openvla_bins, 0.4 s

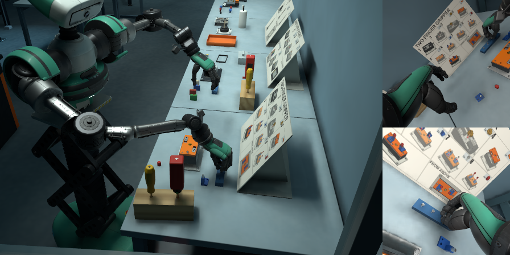R 107 144 1296, 0 83 56, 99 8 -13, 0, tips 15 40 124, 24 55 126, 6 53 126, -9 41 61, -20 39 55. L 54 -182 1501, 0 84 55, -90 -24 37, 70, tips 15 -4 124, 24 -90 125, 6 -89 125, -10 -40 66, -21 -39 59. Base. Camera 883, 0 -83 -55

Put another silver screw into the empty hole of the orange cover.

107 68 126 128 128 128 0 128 128 128 128 128 128 128 128 128 128 128 128 128 128 128 128 128 128 128 128 128 187 128 128 128 128 128 128 128 128 128 128 128 128 128 128 128 128 128 128
